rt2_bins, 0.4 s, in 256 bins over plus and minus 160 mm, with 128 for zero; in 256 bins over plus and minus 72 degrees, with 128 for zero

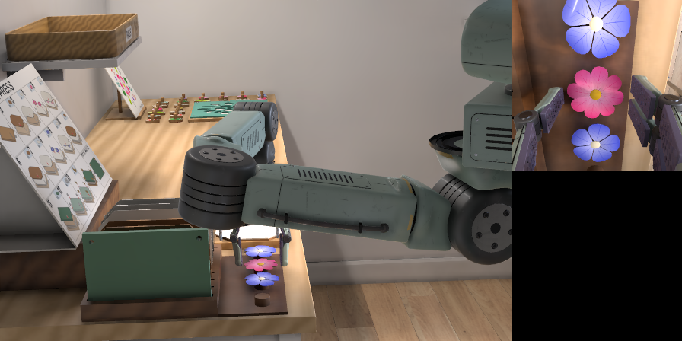R 639 -152 34, 0 -1 -100, -89 -46 1, 68. Base. Camera -13 1129 587, 44 -86 -27, -89 -45 -3

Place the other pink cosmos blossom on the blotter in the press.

0 128 128 125 128 128 128 111 128 128 128
